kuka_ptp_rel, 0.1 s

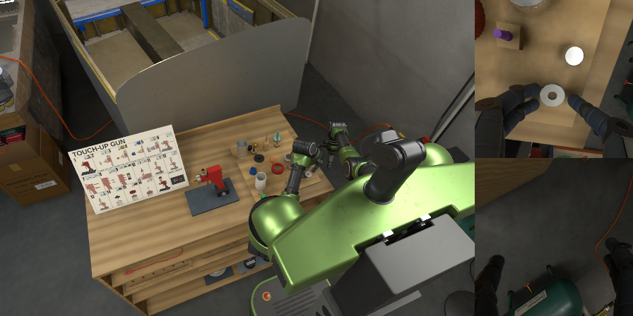R joints 22 38 44 -1 -103 2, 634 -447 703, 28 -15 -95, 88 -37 31, 126, tips 0 -75 146, 12 74 147, -12 74 147. L joints -42 23 102 26 -93 145, 451 -177 910, 1 0 -100, 8 -100 0, 36, tips 0 27 145, 12 -26 147, -12 -26 147. Torso joints 557. Base. Camera -181 422 2066, 57 -22 -79, -37 -93 -1

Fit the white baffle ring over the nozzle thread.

L: PTP_REL {A1 0.00, A2 -0.10, A3 -0.11, A4 -0.01, A5 0.18, A6 -0.09}
L: GRIP(36.1)
